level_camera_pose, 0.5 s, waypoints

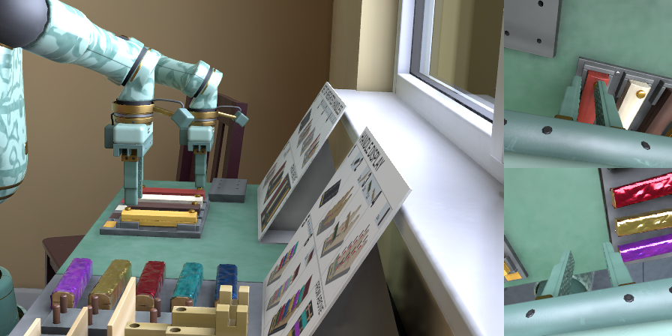R -182 333 1336, 0 100 0, -2 0 -100, 39. L -95 400 1747, 1 100 0, -2 0 -100, 19. Camera 460, 1 21 98, 100 -4 0
R454583584500600500498500400039 L476600687501600500498500400019

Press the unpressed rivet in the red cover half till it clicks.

R455583584 L476604687500600501498501400019
